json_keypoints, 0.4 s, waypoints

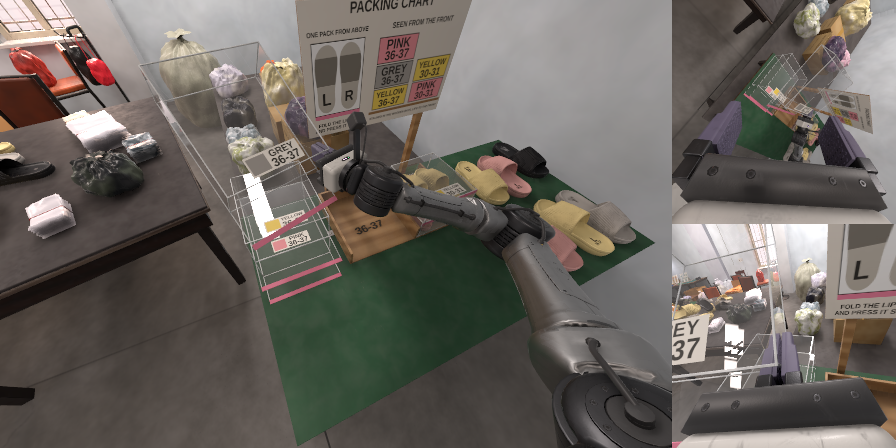R 603 -274 346, 99 10 -5, 10 -100 -2, 2. L 505 168 654, 55 -33 -76, 30 -77 56, 94. Base. Head -36 52. Camera 221 -44 659, 50 -36 -79, -59 -81 0
{"right": {"points": [483.4, -286.0, 352.3, 601.6, -263.7, 346.2, 603.7, -285.2, 345.7]}, "left": {"points": [438.2, 208.3, 745.8, 522.1, 124.2, 686.2, 487.4, 212.2, 622.5]}, "base": [0.0, 0.0, 0.000], "head": [-0.628, 0.906]}

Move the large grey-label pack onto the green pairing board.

{"right": {"points": [463.2, -295.1, 310.9, 558.5, -223.7, 328.9, 568.6, -240.9, 332.3]}, "left": {"points": [437.9, 208.5, 745.7, 521.5, 124.3, 685.9, 487.1, 212.4, 622.3]}, "base": [-0.1, -0.3, 0.000], "head": [-0.628, 0.909]}
